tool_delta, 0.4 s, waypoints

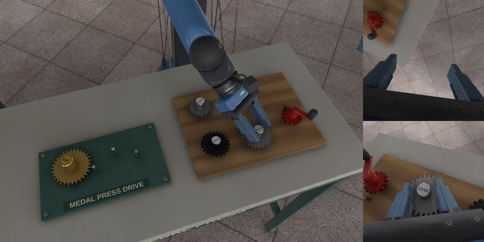R 182 583 338, 59 63 -51, -65 0 -76, 42. L 432 421 472, 4 99 -14, 83 5 56, 94. Camera 637, -1 85 53, 100 1 0

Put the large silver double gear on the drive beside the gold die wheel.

R501500500499500501458 L500500500
